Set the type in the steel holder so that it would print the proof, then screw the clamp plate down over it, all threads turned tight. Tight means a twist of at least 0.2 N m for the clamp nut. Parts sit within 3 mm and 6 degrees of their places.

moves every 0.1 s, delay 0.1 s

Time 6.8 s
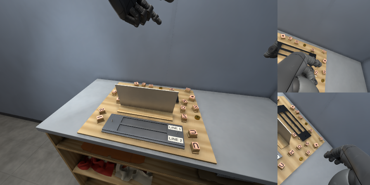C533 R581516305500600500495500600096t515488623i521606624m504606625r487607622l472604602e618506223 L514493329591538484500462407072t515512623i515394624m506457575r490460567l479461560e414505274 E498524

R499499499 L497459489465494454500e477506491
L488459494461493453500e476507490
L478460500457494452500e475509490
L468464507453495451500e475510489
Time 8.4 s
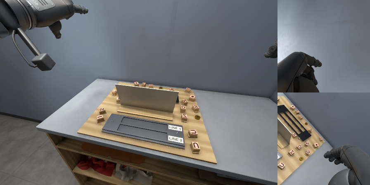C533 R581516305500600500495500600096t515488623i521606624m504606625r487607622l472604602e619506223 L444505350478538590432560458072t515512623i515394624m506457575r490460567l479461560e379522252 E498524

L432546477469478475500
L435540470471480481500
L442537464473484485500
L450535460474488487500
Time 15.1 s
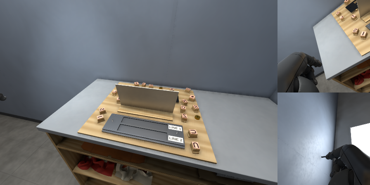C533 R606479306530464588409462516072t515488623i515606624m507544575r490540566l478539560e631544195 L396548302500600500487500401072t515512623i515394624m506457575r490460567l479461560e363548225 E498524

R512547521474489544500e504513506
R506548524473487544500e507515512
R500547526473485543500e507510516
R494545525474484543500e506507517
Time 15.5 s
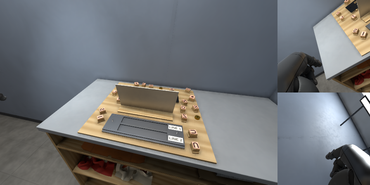C533 R610501316520518596444422526072t515488623i515606624m507544575r490540566l478539560e634549200 L396548302500600500487500401072t515512623i515394624m506457575r490460567l479461560e363548225 E498524

R488543522474484542500e506507517
R482541518473483541500
R477536513474483539500
R472534508472482537500
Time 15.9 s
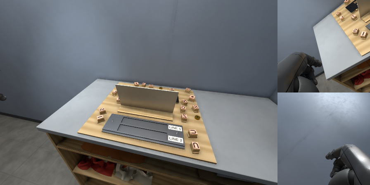C533 R604518323482550585481414547072t515488623i515606624m507544575r490540566l478539560e635552205 L396548302500600500487500401072t515512623i515394624m506457575r490460567l479461560e363548225 E498524

R470534504471483527500e505511523
R474531500476486509500e505514525
R480527497481490495500e504512524
R486523495485493489500e503508522 L500499500
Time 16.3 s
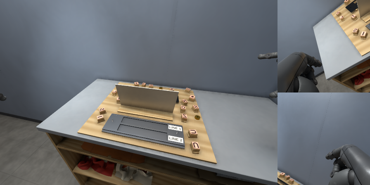C533 R590534323445566551493436576072t515488623i515606624m507544575r490540566l478539560e637557216 L396548302500600500487500401072t515512623i515394624m506457575r490460567l479461560e363548225 E498524

R490521495486495488500e502505522
R493518495486496487500e502501521
R496516495487497487500e501497521
R499513495488498487500e500496519
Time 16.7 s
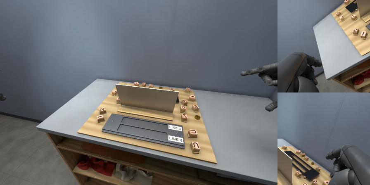C533 R587543320453581534480452586072t515488623i515606624m507544575r490540566l478539560e638558222 L396548302499600500487500401072t515512623i515394624m506457575r490460567l479461560e363548225 E498524

R501510494488499487500
R503507494489501487500
R505505494491502488500
R506503494491502488500
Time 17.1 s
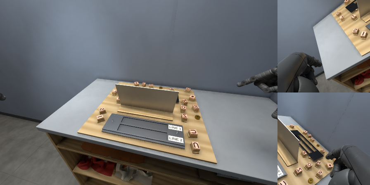C533 R588548317471594518472474592072t515488623i515606624m507544575r490540566l478539560e638555231 L396548302499600500487500401072t515512623i515394624m506457575r490460567l479461560e363548225 E498524

R507502493492503489500e499492512
R507500493493503490500e498492510
R507499493494503491500e498493509
R507498494495503492500
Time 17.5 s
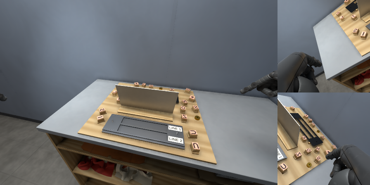C533 R591550315484598509472487595072t515488623i515606624m507544575r490540566l478539560e637554235 L396549302499600500487500401072t515512623i515394624m506457575r490460567l479461560e363548225 E498524

R507498495495504492500
R506498496496503493500
R505497496497503495500
R504497497498502496500
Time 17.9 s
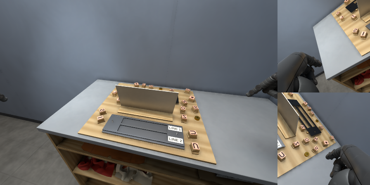C532 R595550312496600502476497597072t515488623i515606624m507544575r490540566l478539560e636552239 L396549302500600500487500401072t515512623i515394624m506457575r490460567l479461560e363548225 E498524

R503498498498501497500
R502499498
hold
R500500500500501500500
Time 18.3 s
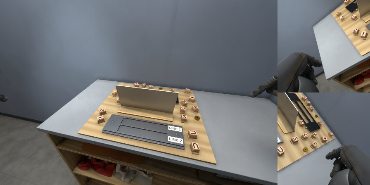C532 R596549311500600500478500598072t515488623i515606624m507544575r490540566l478539560e636552240 L396549302500600500487500401072t515512623i515394624m506457575r490460567l479461560e363548225 E498524

hold
hold
hold
B502499502
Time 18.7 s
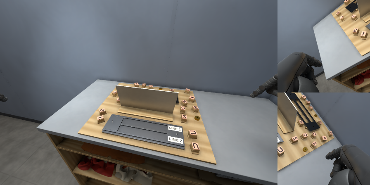C532 R596549311500600500479500598072t515488623i515606624m507544575r490540566l478539560e636552240 L396549302500600500487500401072t515512623i515394624m506457575r490460567l479461560e363548225 E498524

R500499499 B512495510
B527490523
B540485535
B548483542
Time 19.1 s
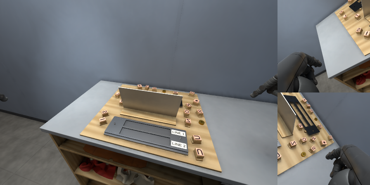C532 R596549312500600501479499598072t515488623i515606624m507544575r490540566l478539560e637552242 L396549304500600501487501401072t515512623i515394624m506457575r490460567l479461560e364548227 E498524

B550482542
B544484538
B534488530
B519493518
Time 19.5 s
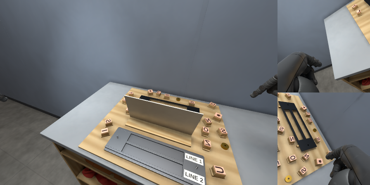C533 R596550311499600500479500598072t515488623i515606624m507544575r490540566l478539560e635551234 L396549302499600499487499401072t515512623i515394624m506457575r490460567l479461560e362548223 E498524

hold
hold
hold
hold
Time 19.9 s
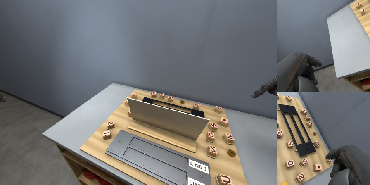C532 R596549310500600501479499598072t515488623i515606624m507544575r490540566l478539560e636552240 L396549302500600500487500401072t515512623i515394624m506457575r490460567l479461560e363549225 E498524

hold
hold
hold
hold
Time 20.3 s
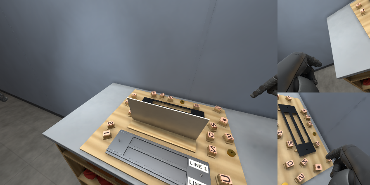C533 R596549311500600500479500598072t515488623i515606624m507544575r490540566l478539560e636552239 L396549302499600500487500401072t515512623i515394624m506457575r490460567l479461560e363548224 E498524

hold
hold
E499501
E488516
E469543
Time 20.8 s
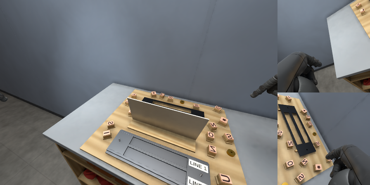C533 R596549311500600500479500598072t515488623i515606624m507544575r490540566l478539560e636552240 L396549302499600500487500401072t515512623i515394624m506457575r490460567l479461560e363548225 E498524

E451569
E444579
E455564
hold
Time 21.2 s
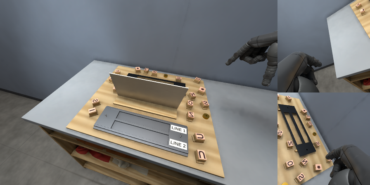C546 R580544328500600500462500593072t515488623i515606624m507544575r490540566l478539560e632546265 L385544286500600500504500400072t515512623i515394624m506457575r490460567l479461560e365543204 E488537

hold
hold
hold
hold
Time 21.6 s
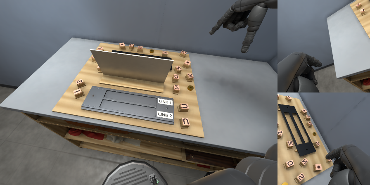C553 R570541337500600500454500589072t515488623i515606624m507544575r490540566l478539560e627544278 L379541277500600500513500401072t515512623i515394624m506457575r490460567l479461560e368540193 E483545

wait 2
R493499505499497503500t500505501i500495501
R484499511497493506500t500511502i500490502
R473500520494487509500t500512501i500488501
R465500526492483512500t500512500i500487500
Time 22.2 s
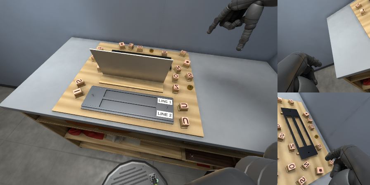C553 R567541339496600498450499587064t515493624i515600625m507544575r490540566l478539560e626543281 L379541277499600500513500401072t515512623i515394624m506457575r490460567l479461560e368540193 E483545

R459500531490481514500t500510500i500489500
R457501533488481514500t500511500i500488500
R456504533487480513500t500512500i500488500
R456509532487480512500t500510500i500495500
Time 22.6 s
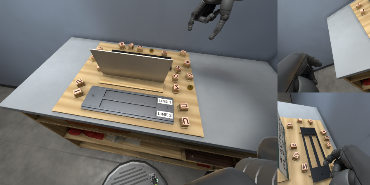C553 R550541350481596480429500571041t515508625i515584626m507544575r490540566l478539560e617541295 L379541277499600500513500401072t515512623i515394624m506457575r490460567l479461560e368540193 E483545

R458519530486480511500t500503500i500495500e454503540
R463530527485480510500t500506499i500490499m500500498r500500499l501500499e451507537
R474539520485481509500t500499500i500498500m500500499r499500500l501500500
R483543513485482507500t500503500i500497500
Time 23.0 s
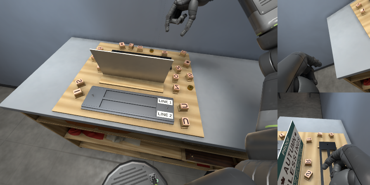C553 R532550362477584451410500544025t515518624i515571625m507544574r490540566l479539560e593543315 L380541277500600500513500401072t515512623i515394624m506457575r490460567l479461560e368540193 E483545

R492536507488486505500t500501500i500503500r500500501
R497526503492490503500
R500513500
R501504499499499501500
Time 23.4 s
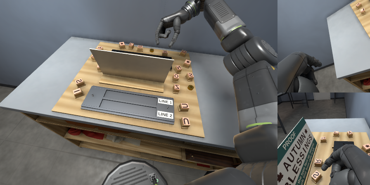C553 R528563364482574436404500528025t515519624i515574625m507544574r490540566l479539560e582548319 L380541276500600500513500401072t515512623i515394624m506457575r490460567l479461560e368540192 E483545

R502499499500500500500
R501499499
hold
R498500503503499499500
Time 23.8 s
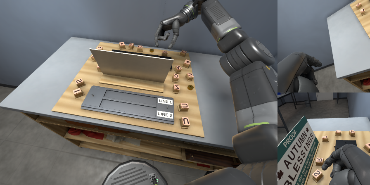C553 R528564364482573435404500526025t515519624i515574625m507544574r490540566l479539560e581548320 L380541276500600500513500401072t515512623i515394624m506457575r490460567l479461560e368540193 E483545

R494503509508499498500
R487507517516498496500
R481511526523497494500
R476513533529495493500
